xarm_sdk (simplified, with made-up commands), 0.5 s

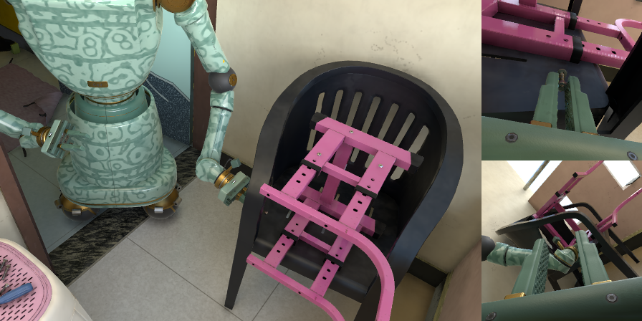R 307 -40 592, 46 85 26, 83 -30 -47, 30. L 463 489 456, 65 73 -21, 75 -67 1, 9. Camera 1250 246 1389, -72 15 -67, 12 99 10
right.set_servo_cartesian([306.9, -40.3, 592.5, -60.9, -57.7, -53.4])
right.set_gripper_position(233)
left.set_servo_cartesian([463.4, 489.2, 456.2, 178.5, -77.9, 49.6])
left.set_gripper_position(73)

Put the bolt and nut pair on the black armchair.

right.set_servo_cartesian([306.9, -40.4, 592.5, -61.0, -57.7, -53.4])
right.set_gripper_position(237)
left.set_servo_cartesian([482.7, 517.7, 436.0, 178.6, -77.8, 49.6])
left.set_gripper_position(65)
